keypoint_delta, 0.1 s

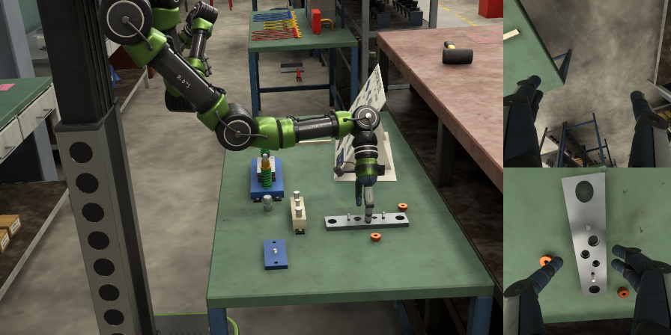R 258 772 1381, 0 100 0, 2 0 100, 71, tips 0 -45 145, 12 44 146, -12 44 147. L -269 567 2188, -6 99 15, -91 -12 40, 126, tips 0 75 145, 12 -74 147, -12 -74 147. Base. Camera 822, -3 41 91, 100 6 0

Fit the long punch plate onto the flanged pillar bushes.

R501505502500499495500499504t500500500i500500500m500500500 L499500500501500500501500500 B500500500
